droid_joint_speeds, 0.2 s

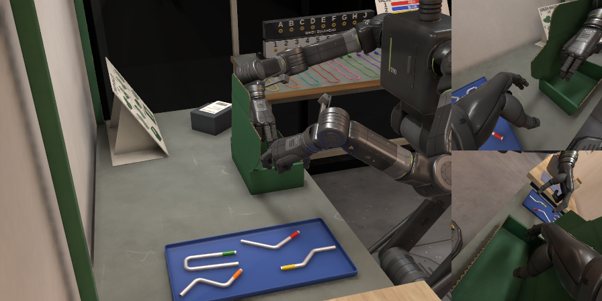R joints 73 17 -66 73 92 -72 -42, 513 25 963, 0 1 -100, 0 100 1, 80, tips 15 -1 125, 24 94 126, 6 94 125, -10 40 67, -22 39 59. L joints 39 36 -10 92 73 -85 8, 518 237 1000, -15 -49 -86, -93 35 -4, 80, tips 15 1 124, 24 -95 126, 6 -95 125, -10 -40 66, -22 -39 60. Torso joints 320. Base. Camera 897 1403 1646, -16 -88 -44, -98 21 -6

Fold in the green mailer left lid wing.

[0.00, -0.01, 0.00, -0.01, 0.00, 0.00, 0.01, 0.16, 0.000, 0.000, 0.000, 0.000, 0.000, 0.000, 0.000, 0.000, 0.000, 0.000, 0.000, 0.000, 0.000, 0.000, 0.000, 0.57, -0.32, -0.19, -0.92, -0.14, 0.14, -0.09, 0.16, 0.000, 0.000, 0.000, 0.000, 0.000, 0.000, 0.000, 0.000, 0.000, 0.000, 0.000, 0.000, 0.000, 0.000, 0.000, 0.000, -0.002, 0.001, 0.00]
